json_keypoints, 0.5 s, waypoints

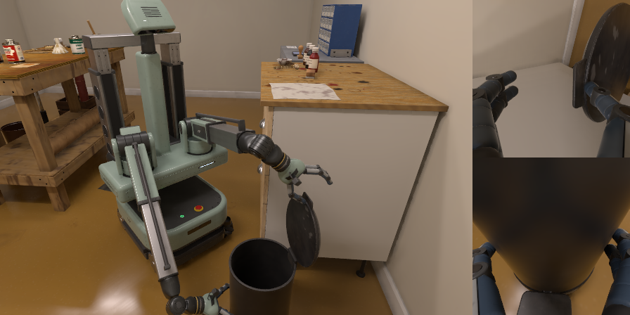R 679 -95 153, 35 87 -35, 93 -37 0, 126, tips 0 -84 140, 12 85 140, -12 81 142. L 796 136 646, 46 59 -66, -41 -53 -75, 92, tips 0 55 146, 12 -54 147, -12 -54 147. Camera 1220 -568 1177, -67 58 -47, 65 76 1
{"right": {"points": [637.0, -199.7, 194.8, 611.1, -68.2, 152.8, 746.6, -122.8, 152.3], "thumb": [0.0, -83.7, 139.6], "index": [11.5, 85.1, 140.0], "middle": [-11.5, 80.8, 142.0]}, "left": {"points": [741.2, 65.0, 725.9, 773.0, 106.7, 604.2, 818.7, 165.7, 688.2], "thumb": [0.0, 55.0, 145.8], "index": [11.5, -54.4, 146.7], "middle": [-11.5, -54.4, 146.7]}}

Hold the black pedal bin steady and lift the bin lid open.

{"right": {"points": [637.3, -199.1, 194.6, 611.0, -67.6, 152.6, 746.7, -121.9, 152.1], "thumb": [0.0, -82.2, 140.1], "index": [11.5, 83.0, 141.0], "middle": [-11.5, 79.8, 143.0]}, "left": {"points": [738.6, 64.0, 736.1, 773.3, 108.1, 619.5, 814.2, 158.8, 691.0], "thumb": [0.0, 45.2, 145.7], "index": [11.5, -44.4, 146.7], "middle": [-11.5, -44.4, 146.7]}}
